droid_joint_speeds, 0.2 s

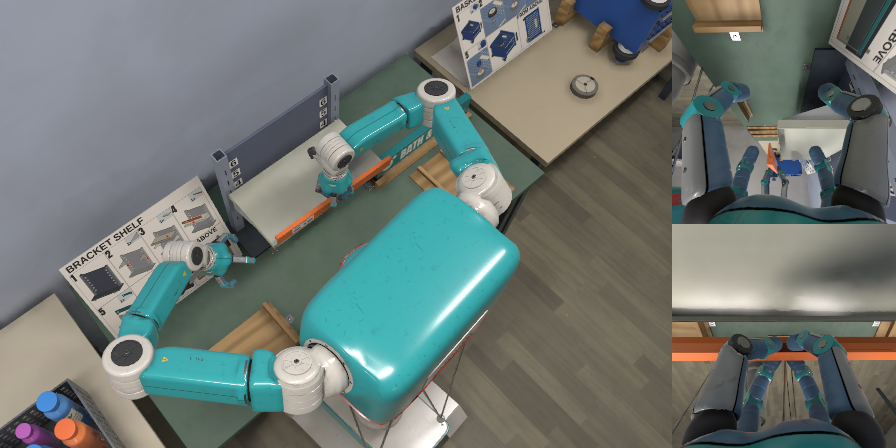R joints 60 47 -62 120 -105 96 42, 365 -166 292, 0 0 -100, -78 -63 0, 12, tips 0 -12 121, 13 0 122, 0 13 122, -13 0 122. L joints 73 58 -85 105 -75 48 91, 426 135 280, -5 -50 -87, 77 53 -35, 89, tips 0 51 123, 51 0 123, 0 -51 123, -51 0 123. Torso joints 562. Base. Camera -205 453 1788, 31 -34 -89, -73 -69 1

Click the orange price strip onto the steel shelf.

[-0.01, -0.01, -0.01, -0.05, 0.01, -0.01, -0.03, 1.00, 0.000, 0.000, 0.000, 0.000, 0.000, 0.000, 0.000, 0.000, 0.000, 0.000, 0.000, 0.000, 0.00, 0.00, 0.00, 0.00, 0.00, 0.00, 0.00, 0.30, 0.000, 0.000, 0.000, 0.000, 0.000, 0.000, 0.000, 0.000, 0.000, 0.000, 0.000, 0.000, 0.000, 0.000, 0.000, 0.00]
